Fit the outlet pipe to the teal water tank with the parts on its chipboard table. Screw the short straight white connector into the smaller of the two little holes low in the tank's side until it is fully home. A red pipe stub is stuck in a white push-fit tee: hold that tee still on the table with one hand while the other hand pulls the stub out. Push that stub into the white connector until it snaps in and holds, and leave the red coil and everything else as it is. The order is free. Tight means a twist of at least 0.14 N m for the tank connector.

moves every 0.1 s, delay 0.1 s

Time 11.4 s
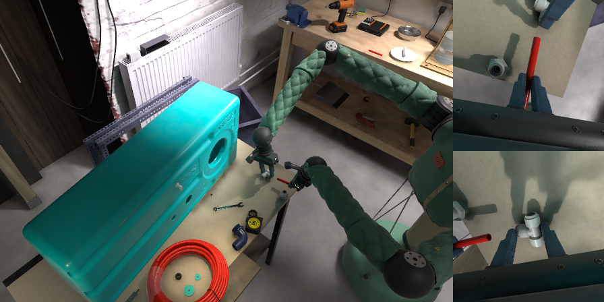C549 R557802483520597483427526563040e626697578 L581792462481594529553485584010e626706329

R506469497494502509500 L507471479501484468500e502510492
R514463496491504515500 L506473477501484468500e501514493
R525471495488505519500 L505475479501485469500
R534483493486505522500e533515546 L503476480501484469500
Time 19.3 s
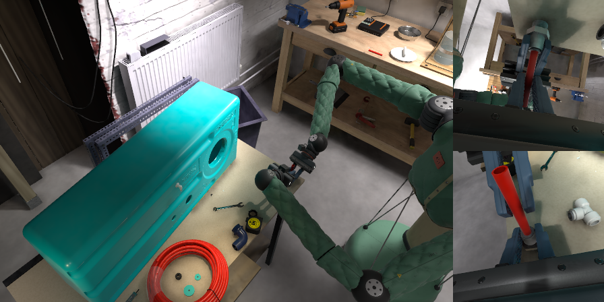C549 R579797471438550440430500572022e659741618 L581782473563549560431500572021e625766340

L501497500
L501487500499500501500
L502475500499500502500e495485503
L502464500
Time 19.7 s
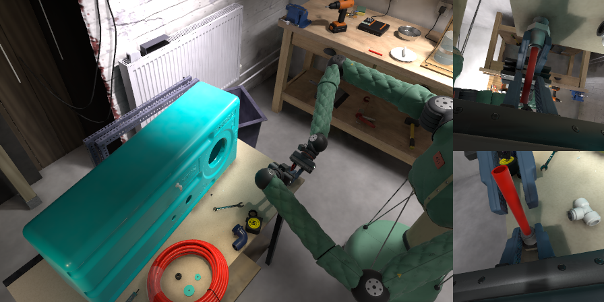C549 R579797471438550440430500572022e659741618 L581779473563549560431500572021e625765341

L501463499
L501476499
hold
hold
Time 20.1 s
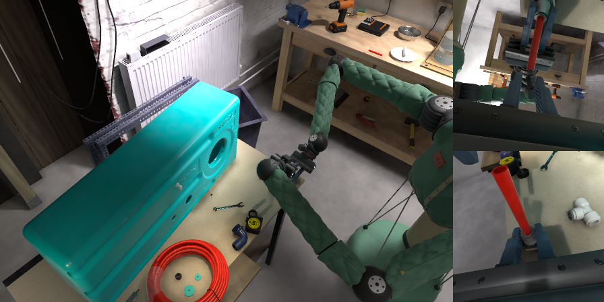C549 R579797471438550440430500572022e659741618 L581768473562550560431500572021e623758340

L501499499500500500478
hold
hold
hold
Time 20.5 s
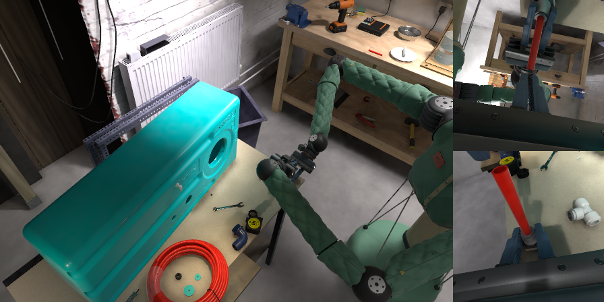C549 R579797471438550440430500572022e659741618 L581768473562550560431500572000e623758340

hold
L502503499
L502507500
L502509500
L501509500
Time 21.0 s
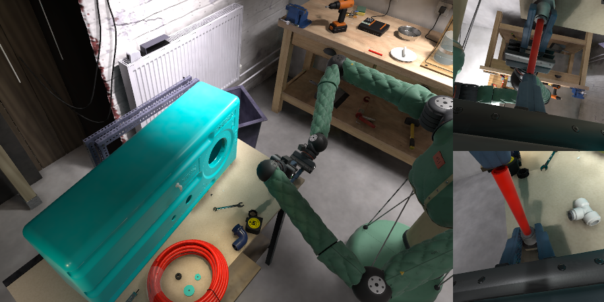C549 R579797471438550440430500572022e659741618 L582770473563550560431500572000e623759340

L501512499
L501516500
L502518500
L502520501
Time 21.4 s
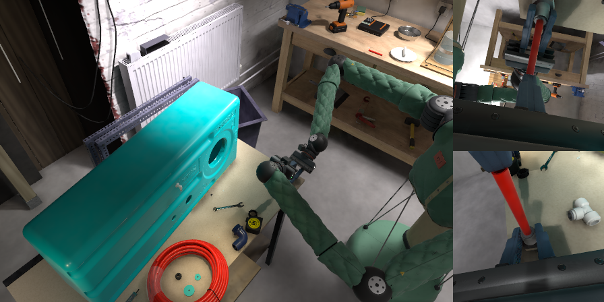C549 R579797471438550440430500572022e659741617 L581770473563548561431499572000e623760340

hold
L502519500
L502513500
L502506500e498494501
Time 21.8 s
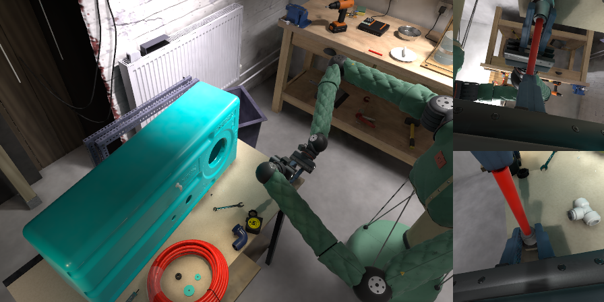C549 R579797471438550440431500572022e659741617 L581770473563547562431498572000e623761341

L502500500
L502495499497500502522
L503494499
hold
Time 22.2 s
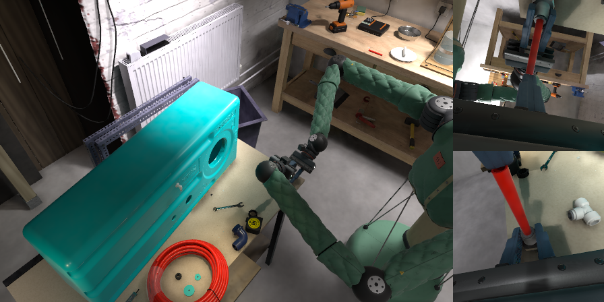C549 R579797471438550439430501572022e659741618 L581769473563548560431500572000e623759340

hold
L501501499
L501515499
L501529499
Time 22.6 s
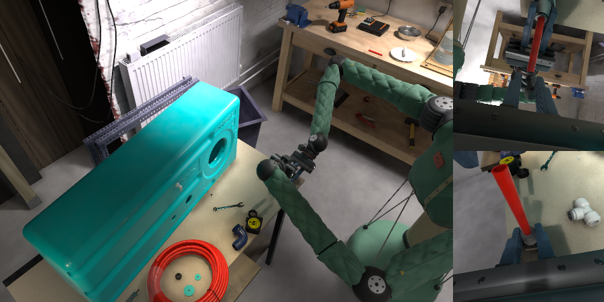C549 R579797471438550440430500572022e659741618 L581769473563550560431500572022e623758340

L501531499
L501524499
L501513499
hold
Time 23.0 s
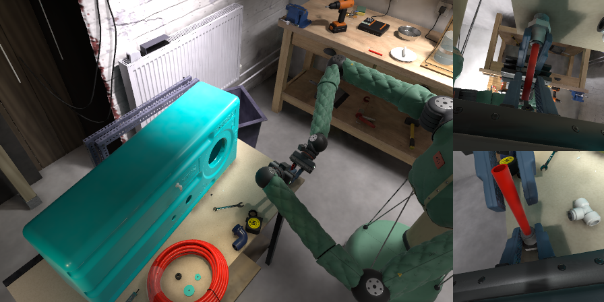C549 R579797471438550440430500572022e659741618 L581781473563550560431500572022e624765340

hold
L501498499500500501478
hold
hold
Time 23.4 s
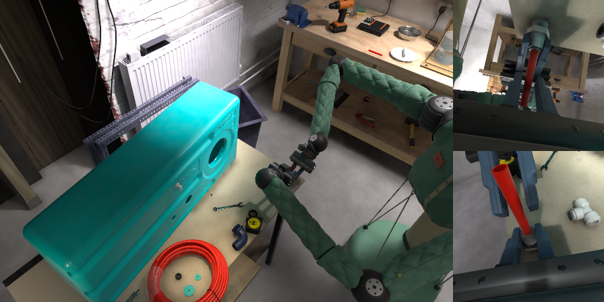C549 R579797471438550440430500572022e659741618 L581782473563550560431500572022e625765340

hold
hold
L501497500
L501495500
hold
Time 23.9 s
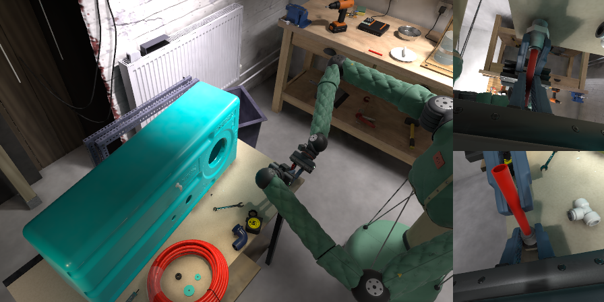C549 R579797471438550440430500572022e659741618 L581781473562550560431500572010e625765340

L501496499
hold
hold
R501501499501500500524 L501499499
L501501499500500499525
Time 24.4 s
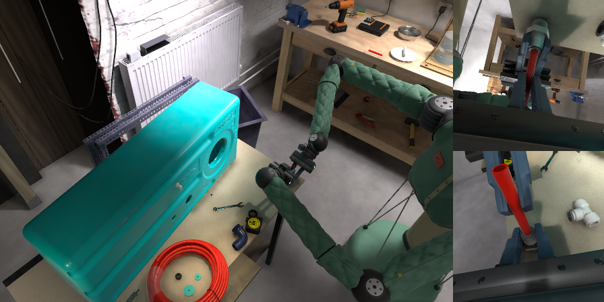C549 R579796471438549439430500572022e659741618 L581781473562551560431500572010e624764340

hold
hold
hold
R503497500
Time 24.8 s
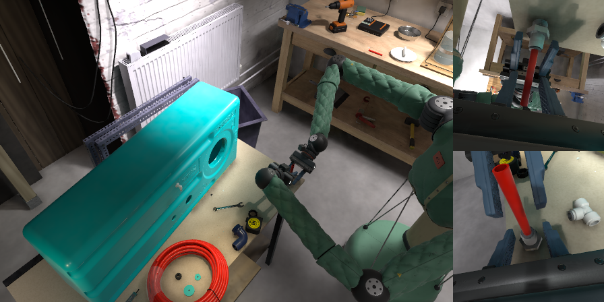C549 R579797471438550440430500572046e659741618 L581782473563550560431500572035e624765341

R510489507
R518481516 L501500499500499501500
R524476521 L502509500497500505500e497494503
R525475522 L503520500493500508500e496492504
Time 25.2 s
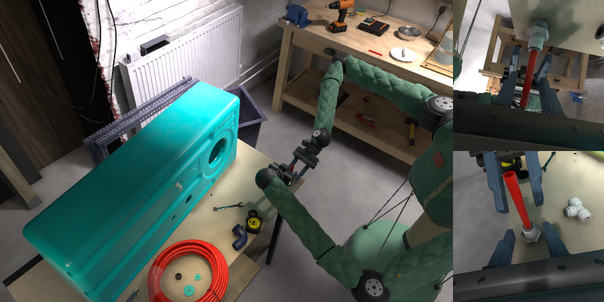C549 R583792475437550440431500572046e664739621 L581782473562551560430500572035e625765340

R526474524 L502525500490500510500
R527475525 L501525500491500509500
R528476525e539487520 L501521500494500506500
R527477524e538487517 L501516499
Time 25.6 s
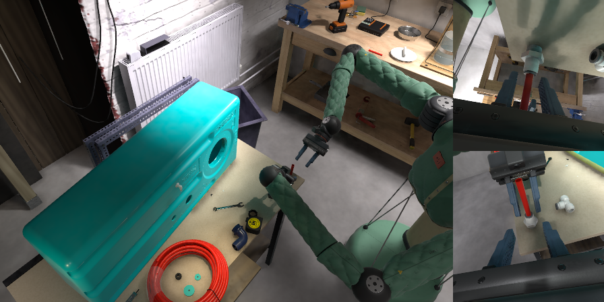C549 R595782486438550440431500572046e679733630 L582793473555565552431500572035e624761340

R517484515 L501508499499500501500
R507494504 L501502499500500501464
hold
hold
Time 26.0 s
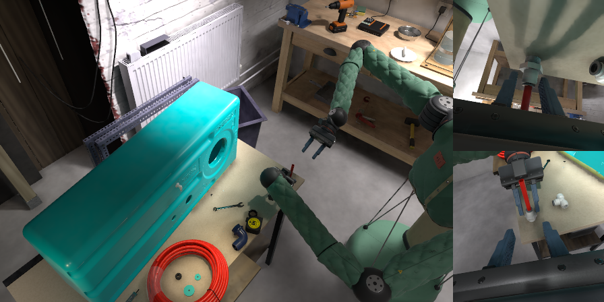C549 R600777491438550440430500572046e691730635 L582797473553567552431500572035e624762340

hold
hold
hold
L501498499
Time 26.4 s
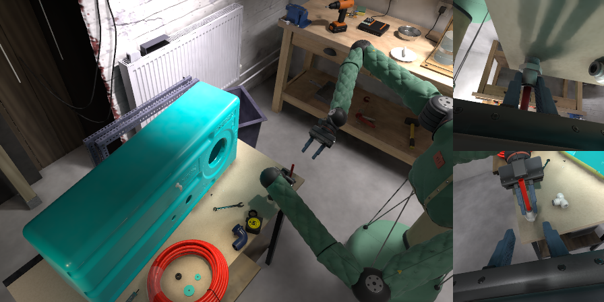C549 R600777491438550440430500572046e691730635 L582797474553567551431500572022e624762340

hold
hold
R501499500
hold
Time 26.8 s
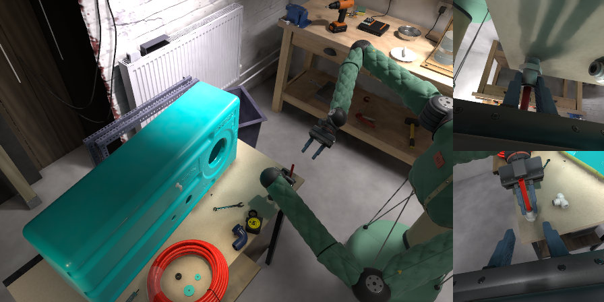C549 R600777491438550440430500572046e691730635 L582797473553567552431500572022e624762340

L501493499500500501500
R501498499 L501484499500501502500
L496471496500504506500
L489459491500507512500
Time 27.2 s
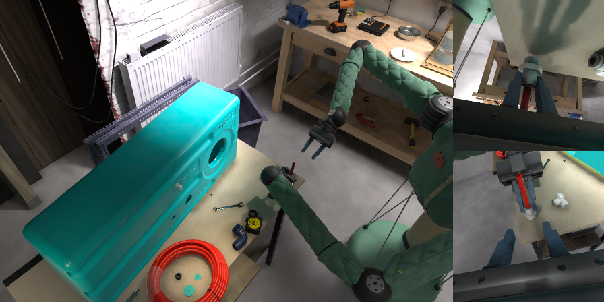C549 R600777491438550440430500572046e691730635 L582793473553568551432498573022e624760340

L477457484500509517500e492467503
L463464475500511521500e493466502
L452473469500513524500e495471502
L448480467499514525500e496476503
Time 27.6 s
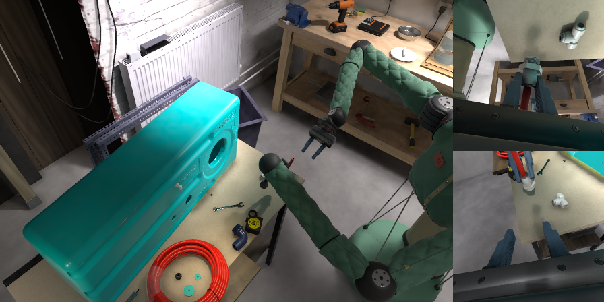C549 R600777492438550440430500572046e691730635 L572778467542579545443484581022e621747339

L448484466499514525500e497479502
L447485466500513525500e499482499
L446486466500513525500
L445487466500513525500
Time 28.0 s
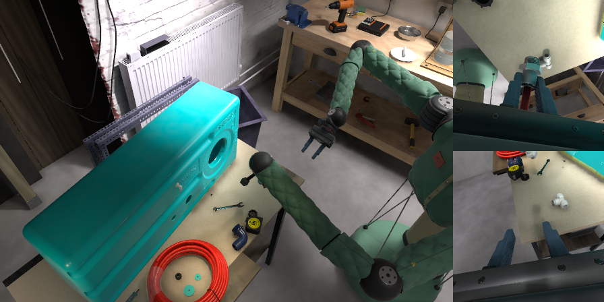C549 R600777491438550440430500572046e691730635 L546770452517591539472467590022e621737337

L446489467499513525500
L446491467500513525500e500495499
L444493466500514526500e500500500
L445495466500513525500e500505501
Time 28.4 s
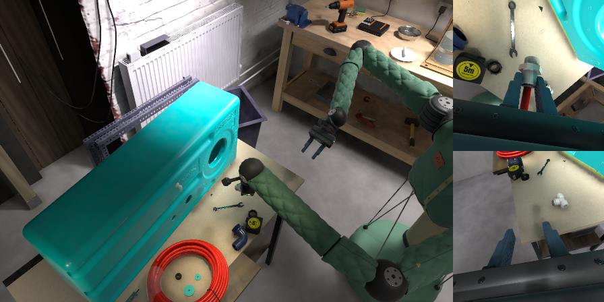C549 R600777491438550440430500572046e691730635 L523767438492592537504463593022e622733335

L445496467500513525500e500507502
L444499466500513526500e499511503
L445497468500513526500e498513506
L447496469500513525500e497514510
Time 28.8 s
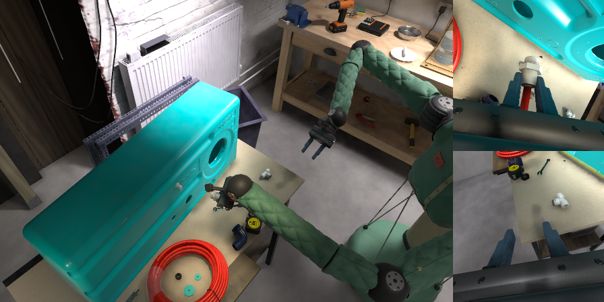C549 R600777491438550440430500572046e691730635 L499765424468585541534470589022e623735333

L455497472500511521500
L467499479500508516500
L482500489500504510500
L493499495
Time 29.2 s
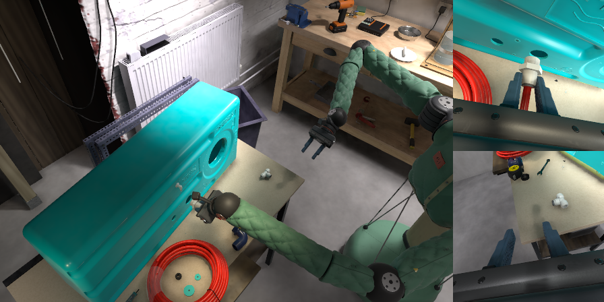C549 R600777491438550440430500572046e691730636 L482765414453575547554482582022e622739335

hold
hold
hold
L494509493502500500500
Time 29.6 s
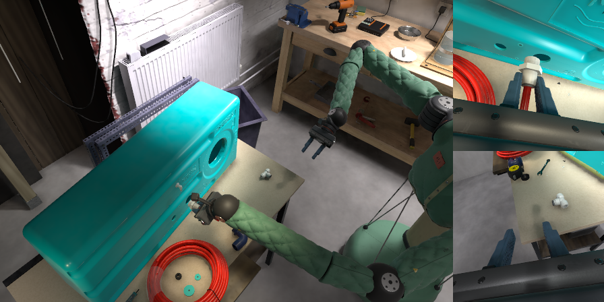C549 R600777491438550440430500572046e691730636 L481764414451574547554483582022e622740335

L487519487503500499500
L485524483503500498500
L485523484503500499500
L485520485502500499500
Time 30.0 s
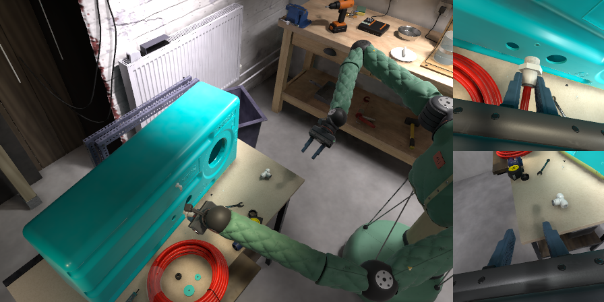C549 R600777491438550440430500572046e691730636 L476771409453573550554479581022e621744339

L486519488502500499500
L487512495
L489505501
L492499504500499500500
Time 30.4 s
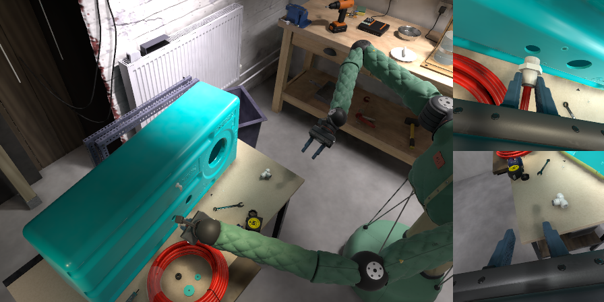C549 R600777491438550440430500572046e691730636 L468780405454572552554476580022e618747347

L496498503
L498498501
L499497501
L500498501
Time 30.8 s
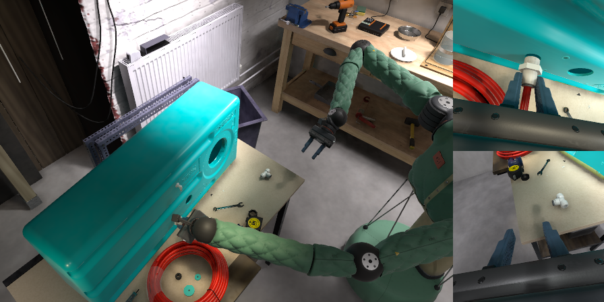C549 R600777491438550440430500572046e691730635 L466780407454572552554476581022e616745354

L500498501
L499498502
L499498502
hold
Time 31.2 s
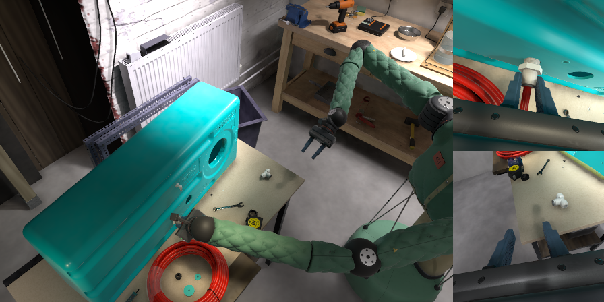C549 R600777492438550440430500572046e691730636 L464780408454572552554476581022e615744357

L502498500
hold
hold
L501498500
L500498501
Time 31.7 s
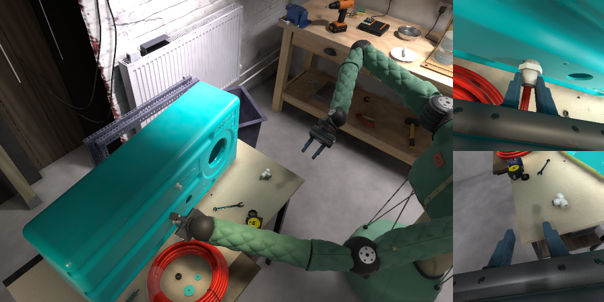C549 R600777491438550440430500572046e691730635 L464780408454572552554476581022e615744358

L500498501497500502500
L501499500493500504500
L499499499484500511500e501497497
L499499498474500517500
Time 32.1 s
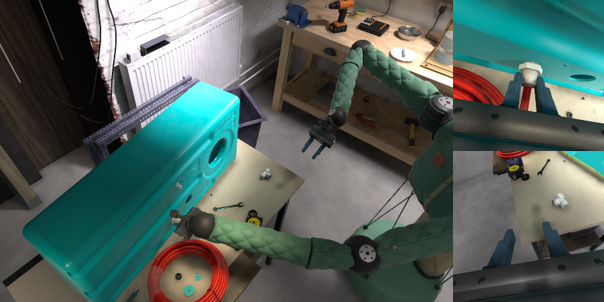C549 R600777491438550440430500572046e691730635 L463780408451574547554484582022e615743359

L499499498467500522500
R500499499 L499499498465501523500
L499499499465501523500
L499498499466501522500
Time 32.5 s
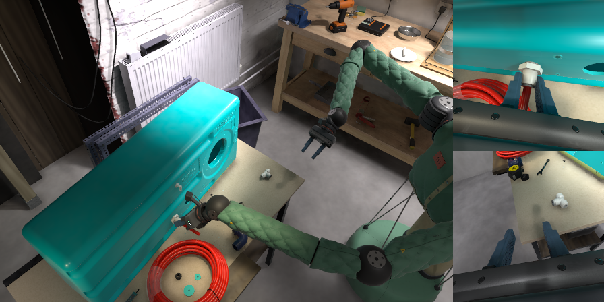C549 R600777492438550440430500572046e691730636 L462780407430570515551534579022e617738348

L500498499466502522500e497495509
L500498499466502522500
L500498499465501521500
L500497500467501520500e494509523
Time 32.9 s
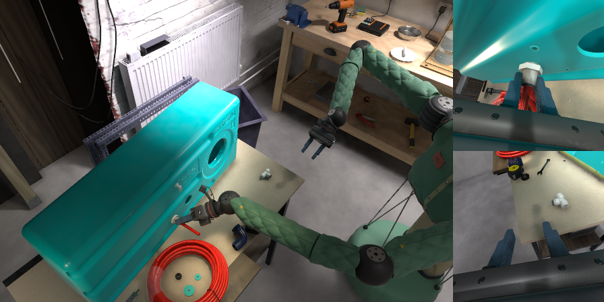C549 R600777491438550440430500572046e691730635 L462779406410541486530582549022e617735347

L500497500471501517500
L501497501479500511500
L501498500490500505500
hold
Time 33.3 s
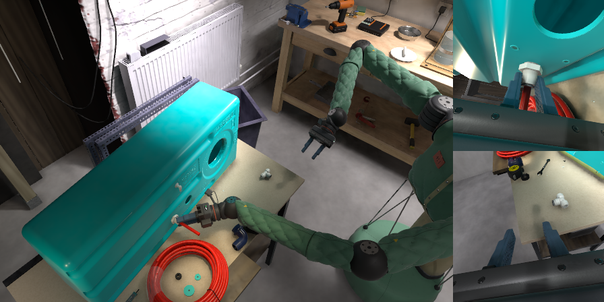C549 R600777491438550440430500572046e691730635 L462778406404509475506599511022e616737351

hold
hold
L501499501500501499513
hold
hold
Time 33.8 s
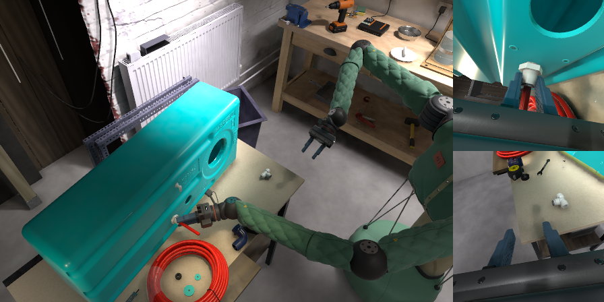C549 R600777491438550440430500572046e691730635 L461778406403507475505599509028e616737352

hold
L502498498506500496500
L502499497519499487500
L503500497530499480500
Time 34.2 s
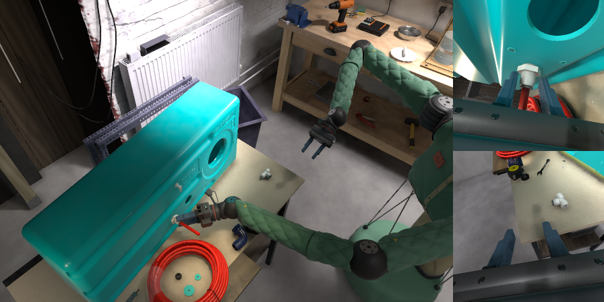C549 R600777492438550440430500572046e691730635 L461779407403511476508599512035e616737351

L503500500534500477500e500509498
L503500502537501476500e501523500
L502501501538501476500
L502502500537500476500
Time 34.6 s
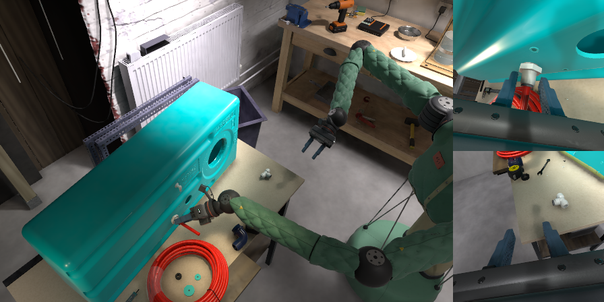C549 R600777491438550440430500572046e691730636 L462779407413549490536575555035e618739346

L503500502538500475500
L504500503539501474500
L504499502537501476500
L505499503531501480500
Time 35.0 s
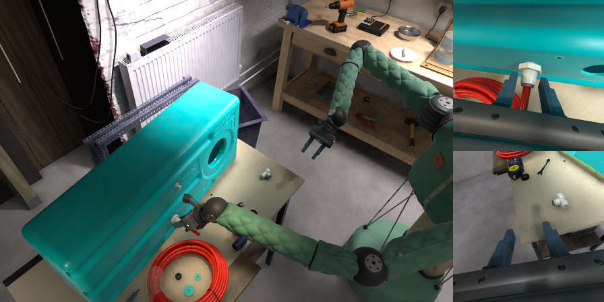C549 R600777491438550440430500572046e691730635 L462780407437573525554518582035e617744350

L505498502522500486465
L505498501511500493500
L504498500503500498500
hold
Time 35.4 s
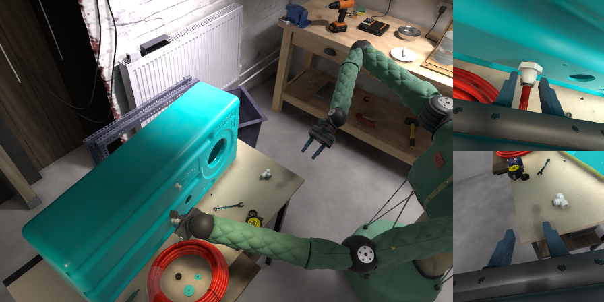C549 R600777491438550440430500572046e691730635 L463780408453573550554479581027e615745360

hold
hold
R501499499 L502497500494500504500
L500497499482500512500
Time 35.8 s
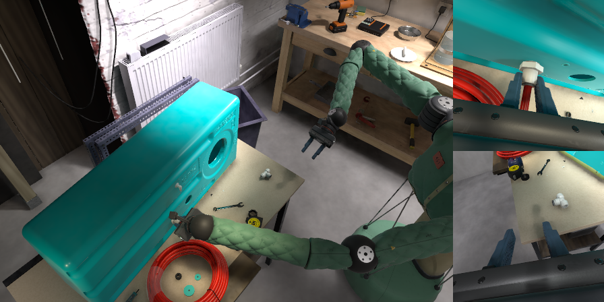C549 R600777491438550440430500572046e691730636 L463780408453573550554479581021e615745360

L500497498471500520500
L500497498465500524500
L500496498462501526500
L500496500463501525500e501490496
